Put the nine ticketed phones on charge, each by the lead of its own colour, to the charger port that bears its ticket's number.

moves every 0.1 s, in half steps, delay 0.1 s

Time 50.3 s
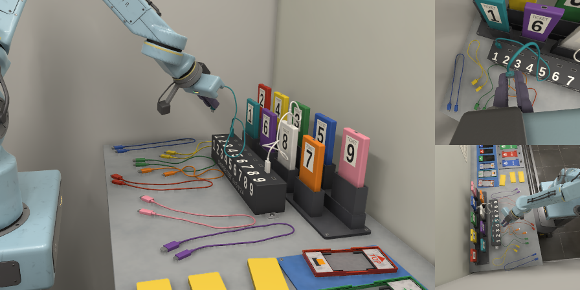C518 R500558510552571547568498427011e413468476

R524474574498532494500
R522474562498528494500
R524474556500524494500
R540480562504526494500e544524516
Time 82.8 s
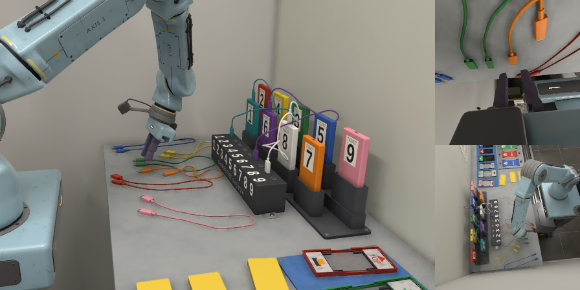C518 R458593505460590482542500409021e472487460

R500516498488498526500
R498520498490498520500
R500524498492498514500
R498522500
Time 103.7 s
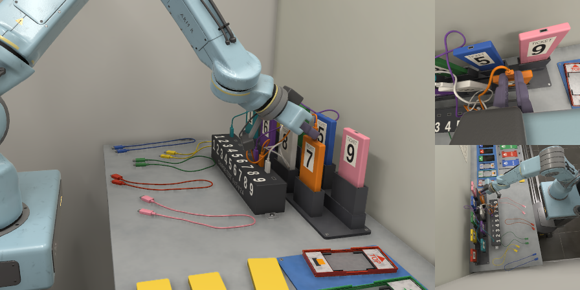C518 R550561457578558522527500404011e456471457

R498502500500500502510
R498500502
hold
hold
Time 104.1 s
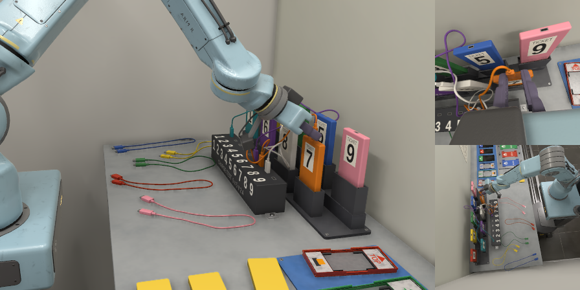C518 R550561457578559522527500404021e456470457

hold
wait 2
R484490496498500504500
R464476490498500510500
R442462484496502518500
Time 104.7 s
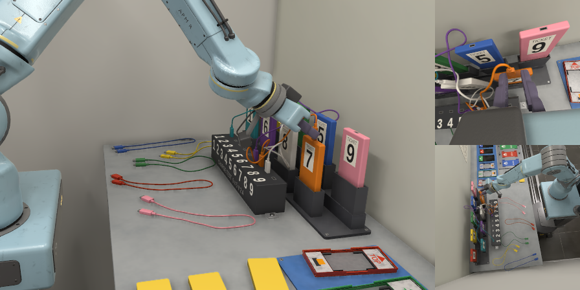C518 R548559456577561521527500404021e455469456

R428458478494504522500
R422468474492510526500
R420484474492518530500
R426502480494522530500
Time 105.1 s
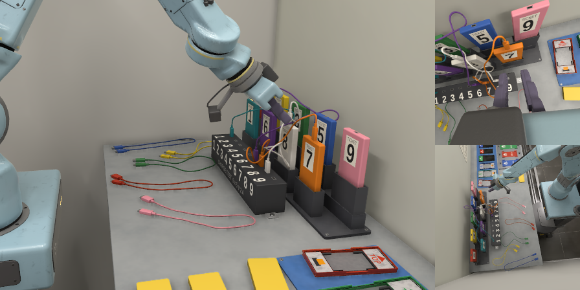C518 R532552452566574514521500402021e444456442

R432514488496524528500
R438528496498524528500
R438536504498524528500
R440542508498524528500
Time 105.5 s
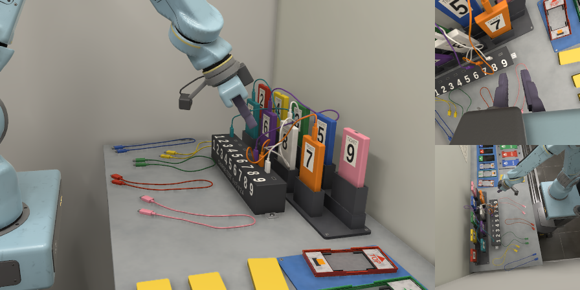C518 R517555450551586502503501400021e438451434

R442544512500524528500
R442544512502526528500
R442544514504524528500
R442544514506524526500
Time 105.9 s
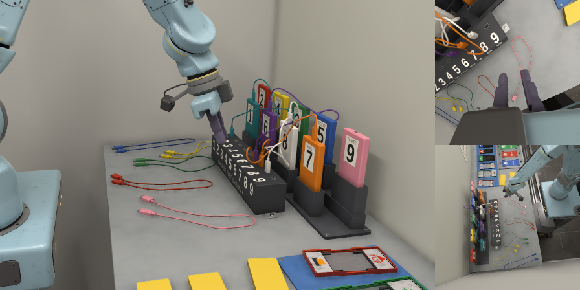C518 R504565452531595495484500401021e440452436

R442544514506524526500
R442544516508524528500e532514496
R444544516510524526500e536514492
R444542514510524526500
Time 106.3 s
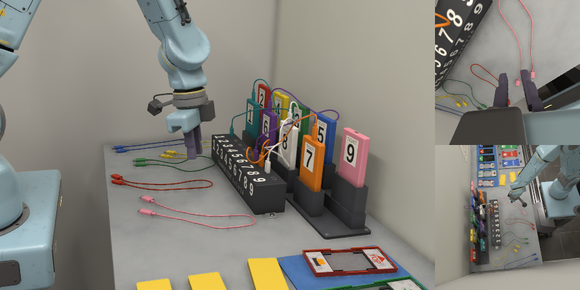C518 R491574456511599496466500406021e446454436

R442542516510524526500
R442542516512524524500
R444540518514524524500
R446538516514524522500
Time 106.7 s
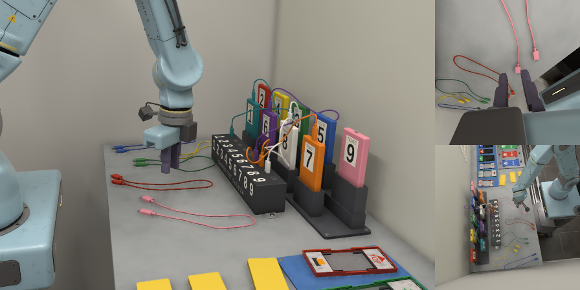C518 R479583459493600504449500414021e454458435

R452534514514520520500
R462526512512514514500
R478516508508510510500
R488508504
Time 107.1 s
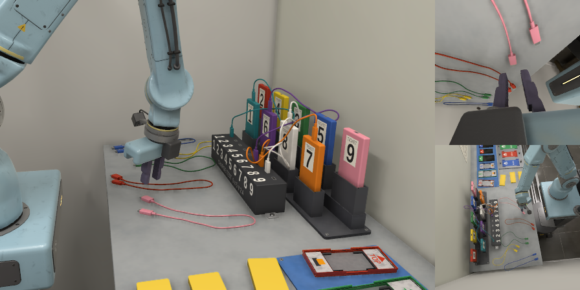C518 R469590463481597515437500422021e463463431

R496504500502502502500
hold
R500500500
hold
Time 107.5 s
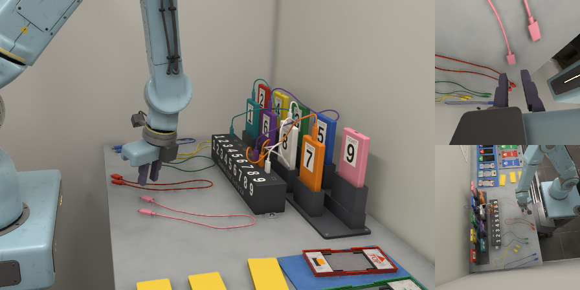C518 R468591463480597517436500423021e466464429

hold
hold
R500504500504500506500
R500508502510498512500
R500514502516498520500
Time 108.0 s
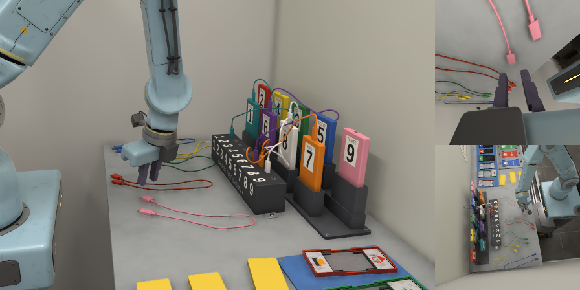C518 R468591463478596518436500423021e467465428

R498518502520498524500
R498520502522496528500
R498518504522496528500
R498520502520498524500
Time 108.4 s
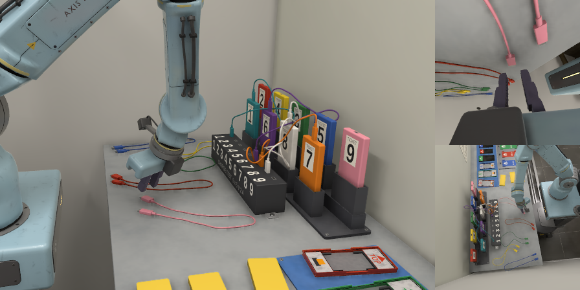C518 R468594464462587530438500422021e480475415

R500522500516498520500
R500524500508498512500
R500524500
R498516500
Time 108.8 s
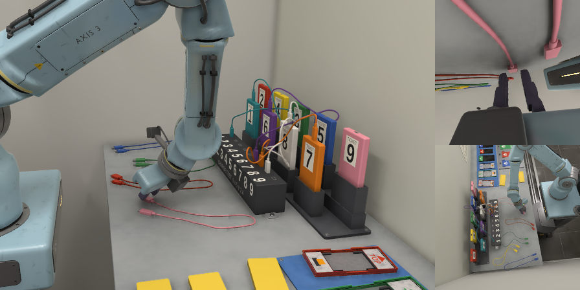C518 R468599464449577539439500421021e490488406

hold
hold
R500504500500500500479
hold
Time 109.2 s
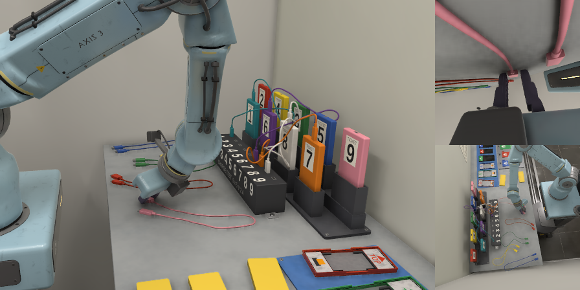C518 R467601464449577539439499421021e491489406

hold
hold
hold
hold
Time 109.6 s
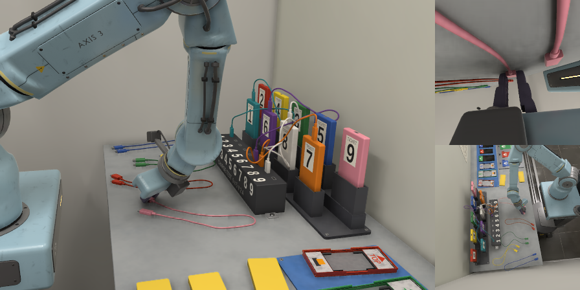C518 R467601464448576539439499421014e491489406

hold
hold
R502494502498498494500
R502484502494492488500
R504470498488486482500
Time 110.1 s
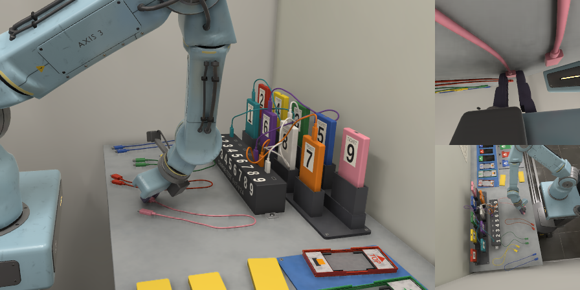C518 R468600464450577538440500420014e490488407

R510462494484484476500
R520460492482482472500
R528462492482480470500
R538468492484480470500
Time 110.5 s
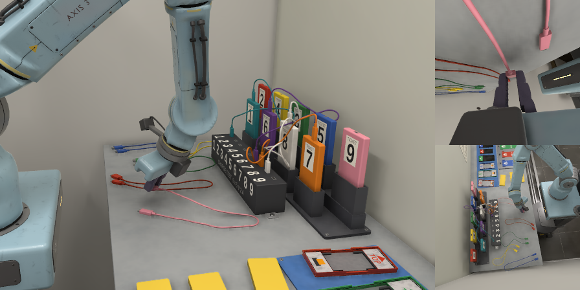C518 R470593463460588524449500414014e478474418

R546474492486482470500
R552478492488482470500
R554478492488482468500
R554478490488480468500
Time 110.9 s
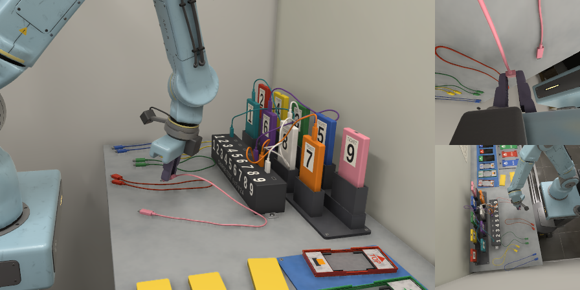C518 R480587461479597509463500407014e466464427

R554476490490480468500
R556476492492482468500
R556476492492482468500
R554476494494482466500
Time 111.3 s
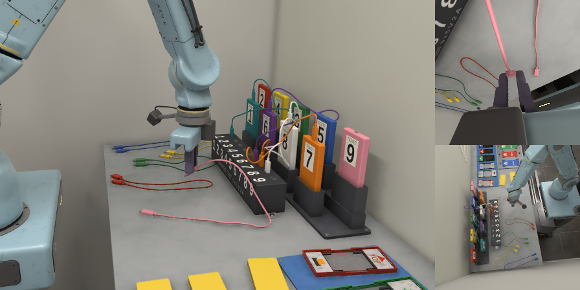C518 R492582458502600500477501403014e457460434

R554476494494480466500
R554476494496480466500
R556478494498482466500
R554478494498482466500
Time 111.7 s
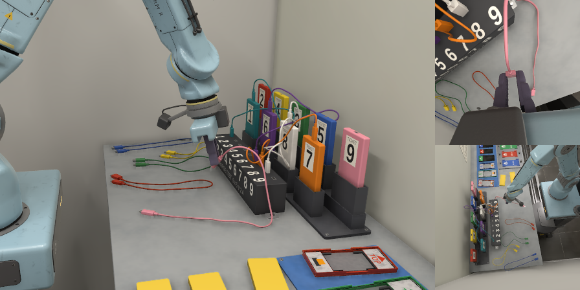C518 R504576457527596498492500400014e450458440

R554480496500482468500
R554484498502480468500
R554490500502482466500e478534582
R554496508504482466500e486548592
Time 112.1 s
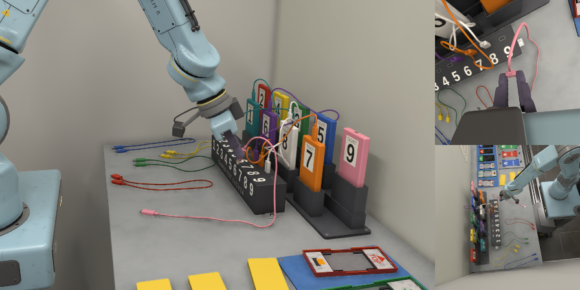C518 R516572456549587504507501400014e445460450

R552502512504482466500e502554582
R552508510506482468500e516560570
R546516512506482470500e526564560
R532528510504488478500
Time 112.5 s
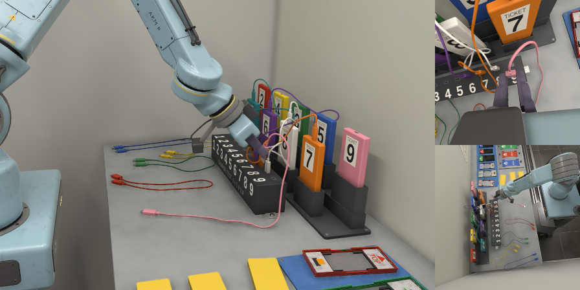C518 R527572458568572515521500402014e445470467

R516532504502494488500
R506522500502498496500
hold
hold
